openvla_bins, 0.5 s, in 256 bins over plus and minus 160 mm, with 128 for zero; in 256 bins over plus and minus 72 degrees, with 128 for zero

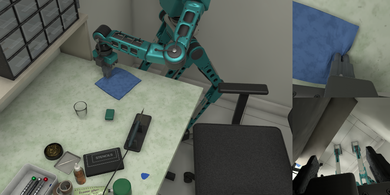R -305 -409 1324, 1 69 72, -36 -67 64, 94. L -170 -102 1384, 0 68 73, -83 -41 38, 3. Camera 1710, -1 -69 -73

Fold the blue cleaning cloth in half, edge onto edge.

128 128 128 128 128 128 255 160 115 87 128 128 128 0
